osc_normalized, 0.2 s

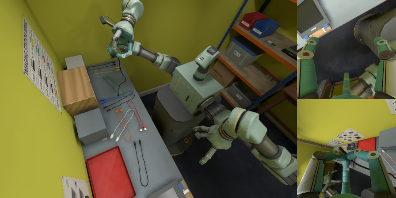R 496 -113 1351, 66 65 -38, -27 -27 -92, 2, tips 0 -8 130, 9 4 132, -8 3 132. L 270 335 1125, 0 0 -100, 0 -100 0, 142, tips 0 82 147, 71 -41 147, -71 -41 147. Base. Camera 630 325 1714, -34 -45 -82, -86 50 9

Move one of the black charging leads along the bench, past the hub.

[-0.022, 0.286, 0.004, 0.030, -0.025, 0.046, 1.00, 0.000, 0.000, 0.000, 0.000, 0.000, 0.000, 0.000, 0.000, 0.000, -0.001, 0.003, -0.001, 0.000, 0.000, 0.000, -1.00, 0.000, 0.000, 0.000, 0.000, 0.000, 0.000, 0.000, 0.000, 0.000, 0.000, 0.000, 0.000]
